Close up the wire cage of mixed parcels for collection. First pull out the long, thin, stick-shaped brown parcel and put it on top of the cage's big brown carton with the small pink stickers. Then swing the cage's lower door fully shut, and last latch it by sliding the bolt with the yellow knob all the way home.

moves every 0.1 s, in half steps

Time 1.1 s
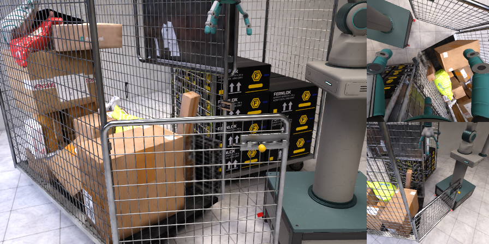C520 R540523588494600492402496521184t500394679i591553679m409553679e644425565

Rt500501500i498499500
Ri495497501
Rt500527508i481489506
Rt500527508i481489506
Rt500522506i481489505
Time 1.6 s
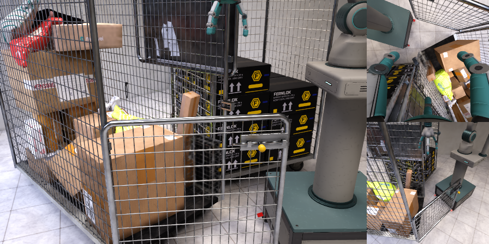C520 R540523588494600492402496521166t500416686i576544684m409553679e644425565

Rt500510501i481489503
Rt500506500i481489502
Rt500505500i481489501
Rt500507499i481489499
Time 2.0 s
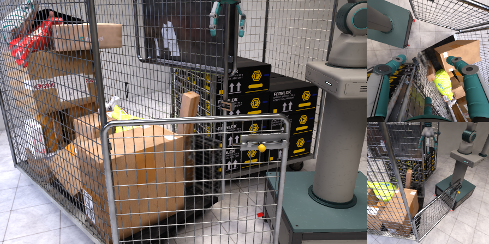C520 R540523588494600492402496521141t500427687i554531687m409553679e644425565

Rt500507499i481489498
Rt500507499i482489497
Rt500509498i483490496
Rt500510498i484491496
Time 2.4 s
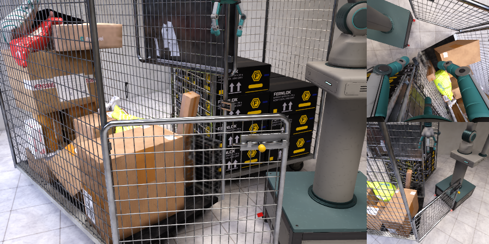C520 R540523588494600492402496521117t500437685i531518684m409553679e644425565

Rt500510497i486492496
R503516495506496499500t500510496i487493496
R506540489514490500500t500510496i487493496
R499568494520486499500t500507497i488493495
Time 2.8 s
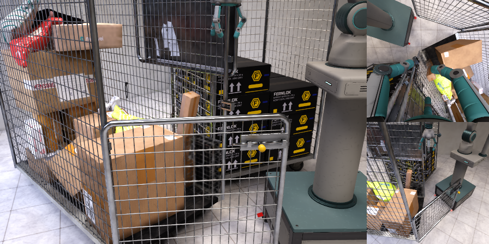C520 R541528587495600497402496517095t500451681i514508679m409553679e644426565

R485590508526482498500i488493495
R475606522528480496500t500501499
R465610532528480496500
R460612541528482496500
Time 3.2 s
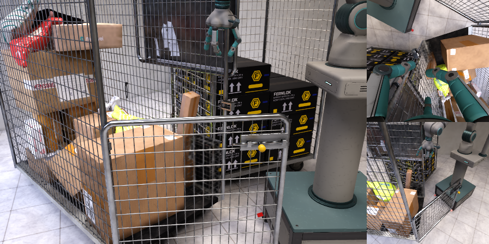C520 R536549592498599516400497502084t500454679i503502674m409553679e631430563

R456610543526482496500
R455608550526484496500
R454606554523484494500
R454602558523484494500
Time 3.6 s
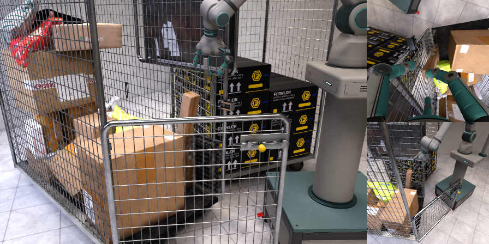C520 R526573603500594533401504489083t500454679i502501674m409553679e612442564

R453600562523486494500
R455594564519488495500
R458584565518488497500
R465568560514490498500
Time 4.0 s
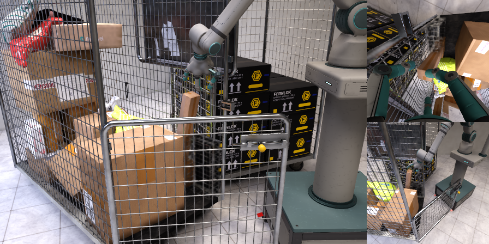C520 R517593617501588547403512481083t500454679i502501674m409553679e595459567

R474552551510494498500
R481530535508496501500
R490512516504498501500
R497500505
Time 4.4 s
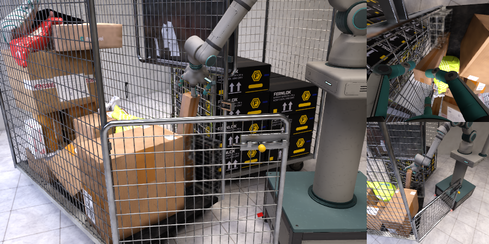C520 R513601624501586551403514478083t500454679i502501674m409553679e590467570

hold
hold
hold
R500518512
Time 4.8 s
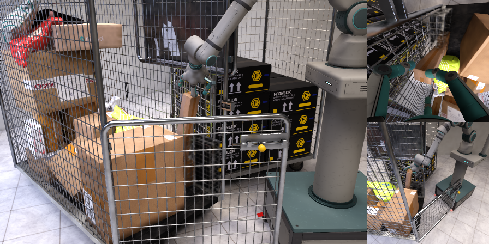C520 R513601624501586551403514478083t500454679i502501674m409553679e590467570

R500536524
R501552534
R498554537
R499552535
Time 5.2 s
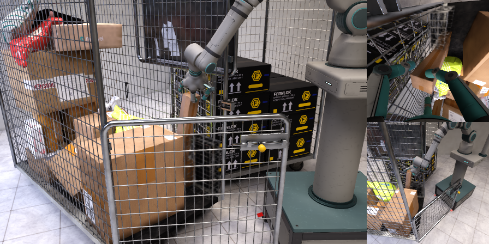C520 R513611631501586551403514478083t500454679i502501674m409553679e586475574

R498542529
R498530525
R495518517
R495506509
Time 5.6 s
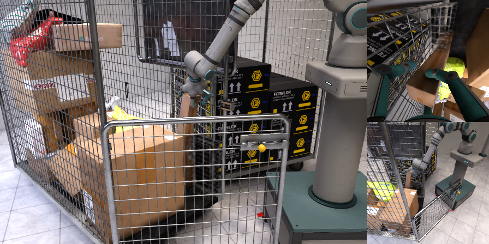C520 R512618636501586551403514478083t500454679i502501674m409553679e584481577

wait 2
R500500500
Rm500500499
Rm513493504
Rm519489506
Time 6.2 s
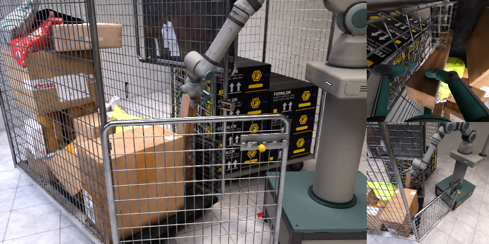C520 R512619637500586551403514478081t500454679i502501674m412551680e584481577

Rm519489506
Rm519489504
Rm519489502
Rm519489502
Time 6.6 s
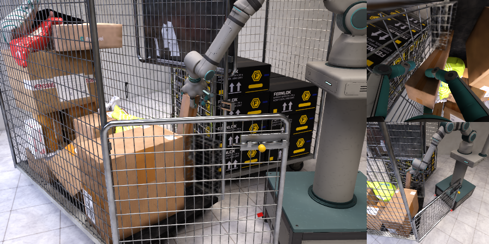C520 R512619637500586551403514478064t500454679i504500675m435538686e584481577

Ri498503499m519489500
Ri496506498m519490499
Ri492508497m519490499
Ri488509496m519490499
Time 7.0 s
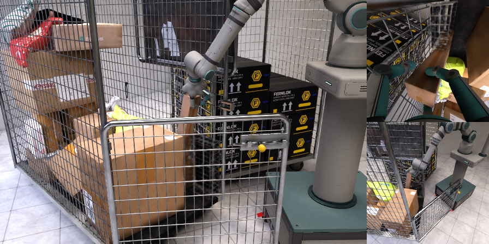C520 R512618637500586552403514478061t500454679i508500675m442533686e584481577

Ri485507495m519490499
hold
R500498500
R500480498
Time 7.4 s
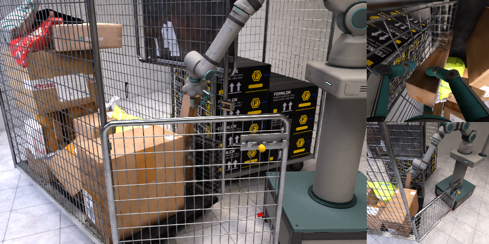C520 R512618636500586551403514478060t500454679i507500675m442534686e584481577

R501460496
R497438494
R498422490
R500410490
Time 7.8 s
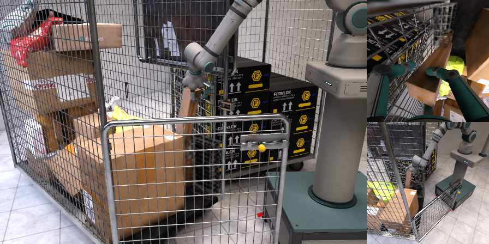C520 R512607635501586551403514478061t500454679i508501676m444536686e588473576

R500402490
R500396490
R501390492500502500500
R501388492500504500500
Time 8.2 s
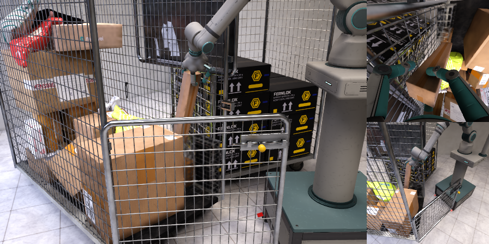C520 R513585633501586551403514478061t500454679i508501676m444536686e595459573

R499386492500506498500
R497388492498506498500
R493386491498508498500
R486388488495512497500
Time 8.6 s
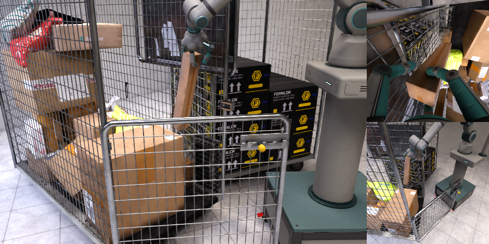C520 R512561631504587548403514482061t500454679i508501676m443535686e602450571

R477392483491516495500
R459404474489518496500
R439420463486520500500
R423450451483520505500
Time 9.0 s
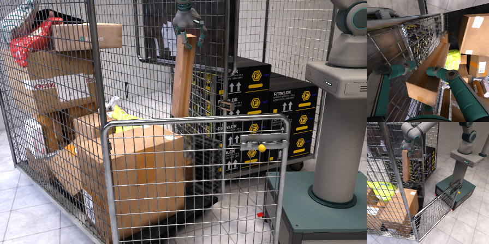C520 R504541625512591539401515493061t500454679i508501676m443534686e598452571

R415472447481518511500
R412490443481512519500
R410494441480508527500
R414500443481506531500
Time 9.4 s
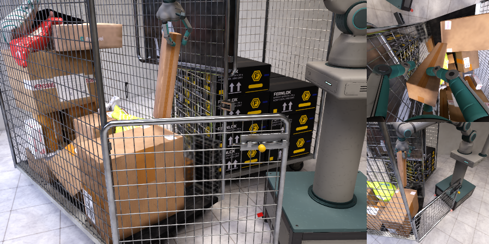C520 R485538612504597524400503502061t500454679i508501676m443534686e587464570

R419502446481506533500
R421502448481504535500
R423504449484502537500
R425504449484502537500
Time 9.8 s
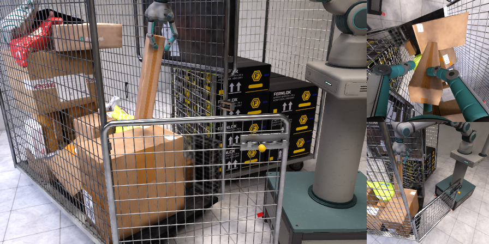C520 R467539600481598510402480506061t500454679i508501676m442533686e585466569

R427504449484502537500
R425504447484502539500
R423506447484502539500
R420504444486502539500
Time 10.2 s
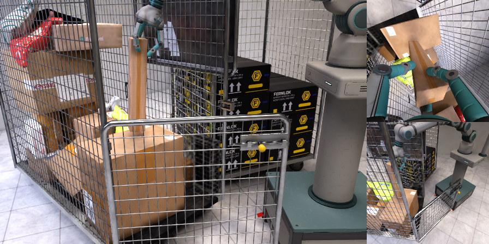C520 R450541588457590499410457512061t500454679i508501676m441532686e585467567

R418504442488500538500
R422504441489500534500
R427506447490500528500
R436502451492500524500
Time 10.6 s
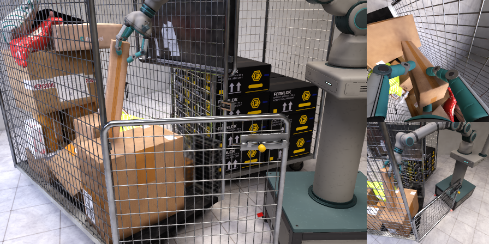C520 R433542575438578492422440517061t500454679i507501676m441531686e581474563

R445502458495500517500
R452498467498500512500
R461498474498500511500
R477498483
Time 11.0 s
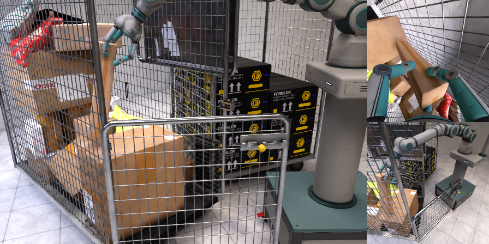C520 R422543567432572489427434519060t500454679i507501676m441531686e576485561

hold
hold
R500494502
R502498502
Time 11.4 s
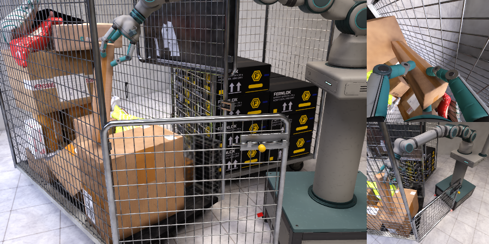C520 R421543566431572489428433519060t500454679i507501676m441530686e576487560

R509510507502496502500
R520522511502492502500
R537526518502492500500
R550520524502492500500
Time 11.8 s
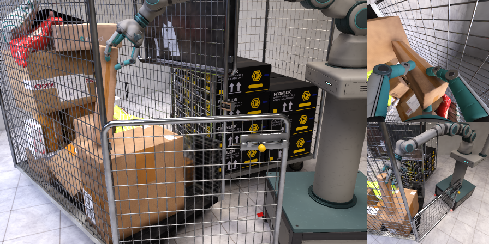C520 R426548568431572487427433515060t500454679i507501676m441531686e579480562

R564516530502492498500
R576520535503490495500
R587528539503490495500
R594534544503492493500
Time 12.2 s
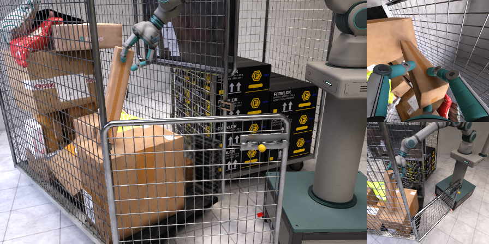C520 R442550576433572484426433509061t500454679i508503677m441532686e588465567

R596542542504496489500
R593548540506498487500
R591556538506498487500
R589564537506498485500
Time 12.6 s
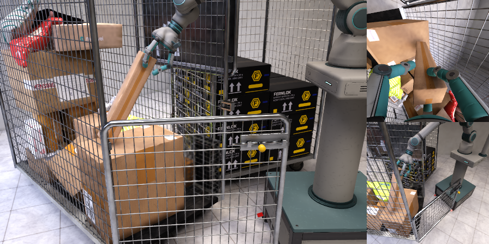C520 R462559585437576485423437505061t500454679i507503676m441533686e597455571

R585570535508500485500
R582574534508500485500
R576574533506500485500e500496512
R572580531506500485500
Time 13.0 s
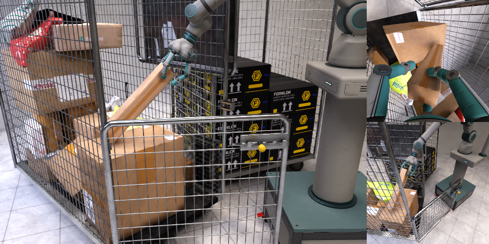C520 R480573593444582489417444502061t500454679i507503676m440532686e601452573

R567586530508500487500
R559590525508500487500
R539598518506500489500
R520606509507500491500
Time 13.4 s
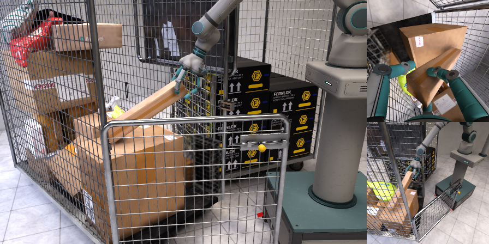C520 R493593599451587494413451500061t500454679i507503676m440532686e598457575

R500608498505500493500
R482606491503500495500
R474598488504500497500
R472586486
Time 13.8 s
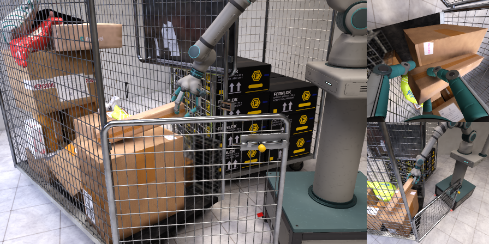C520 R490617598455589496411455499061t500454679i507503676m440532686e587473575

R476572488
R480560491
R485544492
R489530494
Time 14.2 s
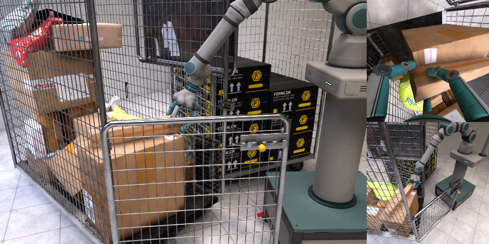C520 R486631596455589496411455499061t500454679i507503676m440532686e581486574

R493514497
hold
R502506500502500500500i493499497
Ri490499496
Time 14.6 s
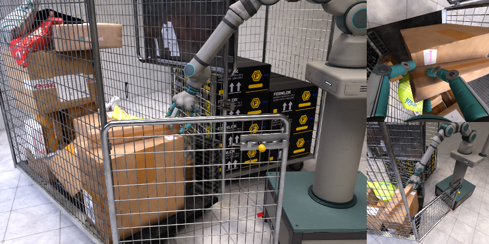C520 R485632595454589497411454499061t500454679i507502675m439530686e581487574

Ri487499494
Ri503506500m488507499
Ri506507501m482512498
Ri506508501m482513497
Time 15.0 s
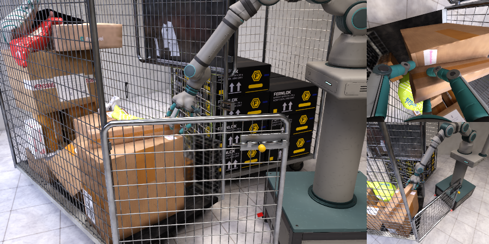C520 R485633595455589497411455499069t500454679i509504675m432535686e581488574

R502502500500500498500i507505500m484511496
Ri508504500m494505496
Ri509504501m496504496
Ri511506503m498503497
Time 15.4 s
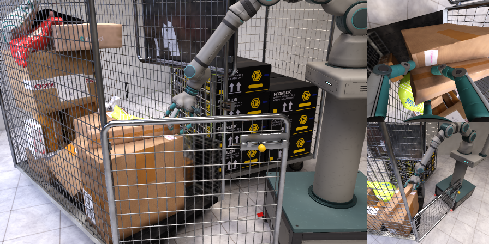C520 R485633595455589497411455499086t500454679i518510676m419545682e581488574

Ri511507503m500501498
Rm503500499
Rm504499499
Rm504499499
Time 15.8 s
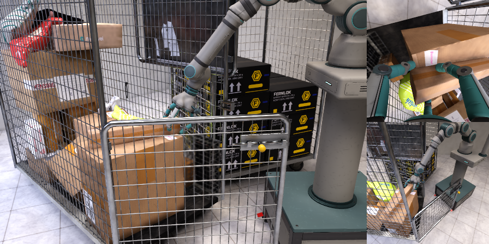C520 R485633595455589497411455499093t500454679i529517679m423545679e581488574

Rm502499499
hold
R500494500t500505500i505503500m504497500
R502470498m510494500
R505442491t500505500m510494500
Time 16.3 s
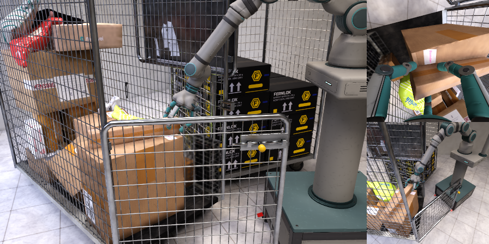C520 R486628595455589497411455499088t500458679i533519679m430541679e581486574

R515418477504496499500i502501500m510494500
R529410463508494497500m511494500
R537416452512494496500m511494500
R542428445511492494500m510494500
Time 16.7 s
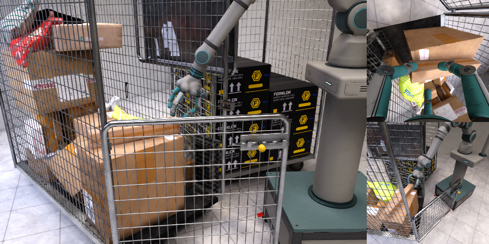C520 R492610586457590501410457492078t500460679i534520679m442533679e589468567

R545436440511492494500m510494500
R547442438510494496500m510494500
R551448435510494496500m510494500
R556446428509492494500m510494500e560444472
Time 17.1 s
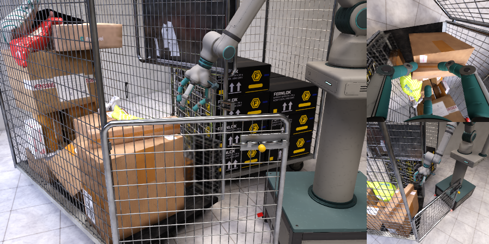C520 R503597573460591506409461484068t500460679i534520679m454527679e602455560

R564444415509492494500m510494500e562440468
R570446408509492494500m510494500
R572448406509492494500t500505499i495497498m503498499
R574452405507492495500t500501500i501500500m499501500
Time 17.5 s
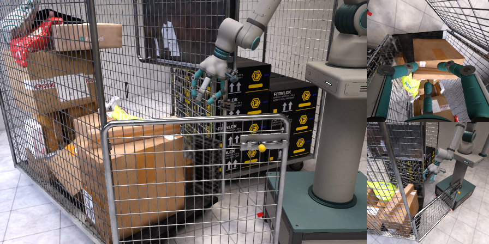C520 R518585553462592510409465476058t500462678i532518678m463521678e618443553

R574456403507492493500t500499500i501501500m502499500
R576460403509492493500
R575462401509492493500
R575468399509492493500
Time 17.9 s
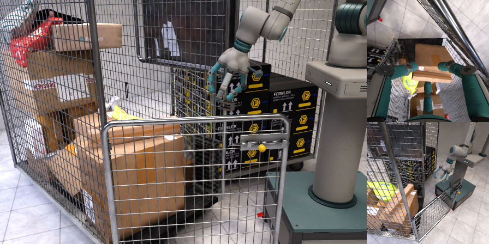C520 R535576531465592515410471469060t500460679i534520678m465520679e632437548

R575472397509492491500
R573478395509492491500
R574484393509490491500
R574496393510490488500
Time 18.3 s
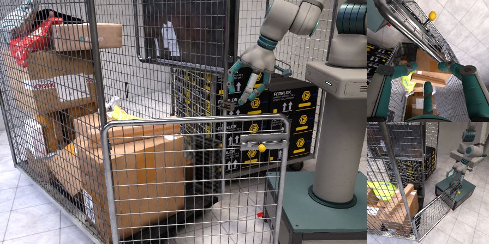C520 R552572509468593520411478460060t500460679i534520678m465520679e640435542

R574508393512490488500
R567536400512488486500
R559564410514484484500
R543588439514484484500
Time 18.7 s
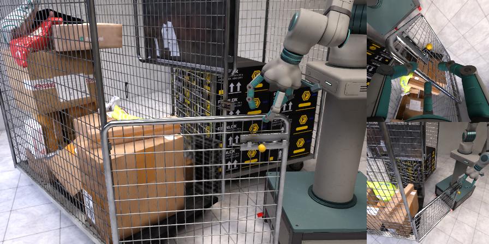C520 R565582489474593527414491450060t500460679i534520678m465520679e639440528

R524600470512488486500
R509594493507492491500
R503578506501496496500
R499546508
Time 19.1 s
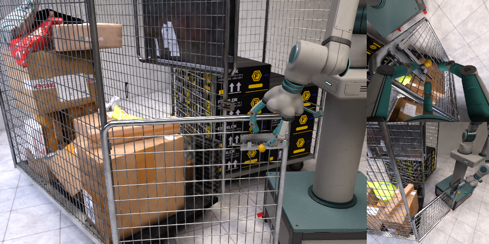C520 R568600488478592531416499445060t500460679i534520678m465520679e632451515

R499518504
R500502500
hold
Rt500502500i499499500m502499500
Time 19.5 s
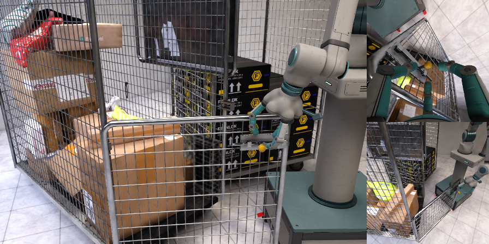C520 R568601488478593530416498445060t500460679i534520678m465520679e632452515

R497512505t500512500i491494500m510494500
R491530509
R490540514t500512500i490494500m510494500
R490540514500500500500t500511500i490494500m511494500
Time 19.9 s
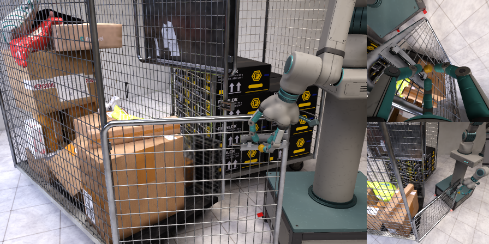C520 R566608490478593531416498445035t500474679i524514679m476514679e629455513

R492534511t500504498i495497498m505497498
R494528511t500502500i499500500m502499500
R495516505t500504499i495497498m505497498
Rt500515493i482490490m518490490
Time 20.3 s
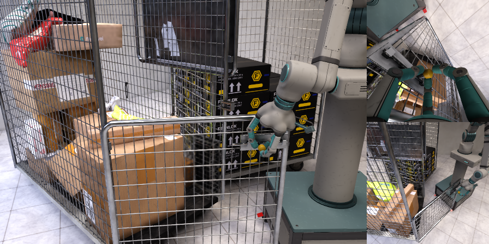C520 R565613492478593531416499445022t500480678i519511678m482510678e626459512

Rt500524487i471483480m529483480
R500498500t500522487
R500496512500498500500
R500496528502494498500i473484481m526485481
